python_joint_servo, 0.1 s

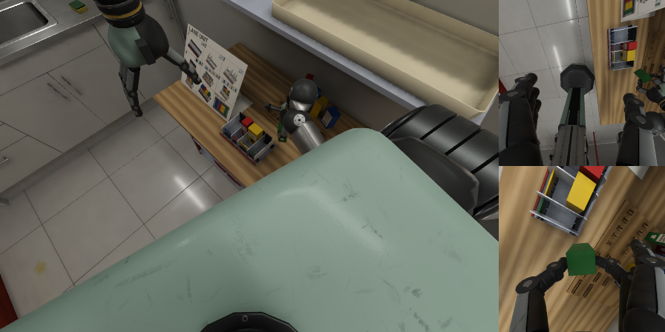R joints -9 16 4 124 46 -108 1, 418 -381 199, 22 -7 -97, 70 -69 21, 35, tips 0 -28 144, 23 78 145, 0 25 146, -23 85 143. L joints 130 3 -110 92 -71 40 -91, 484 -39 503, 0 0 -100, 0 -100 0, 126, tips 0 76 145, 23 -74 147, 0 -74 147, -23 -74 147. Torso joints 916. Base. Head -31 66. Camera 105 -32 819, 35 -21 -91, -52 -86 0
right.servo_j([-0.157, 0.278, 0.076, 2.167, 0.797, -1.880, 0.018])
right.gripper.move(0.035)
right.move_thumb(0.000, -0.028, 0.144)
right.move_index(0.023, 0.078, 0.145)
right.move_middle(0.000, 0.025, 0.146)
right.move_ring(-0.023, 0.085, 0.143)
left.servo_j([2.275, 0.052, -1.920, 1.609, -1.235, 0.691, -1.591])
left.gripper.move(0.126)
left.move_thumb(0.000, 0.076, 0.145)
left.move_index(0.023, -0.074, 0.147)
left.move_middle(0.000, -0.074, 0.147)
left.move_ring(-0.023, -0.074, 0.147)
torso.move(0.916)
base.move(0.000, 0.000, 0.000)
head.move(-0.543, 1.151)

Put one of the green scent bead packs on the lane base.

right.servo_j([-0.106, 0.268, 0.017, 2.158, 0.877, -1.896, 0.281])
right.gripper.move(0.020)
right.move_thumb(0.000, -0.009, 0.138)
right.move_middle(0.000, -0.003, 0.135)
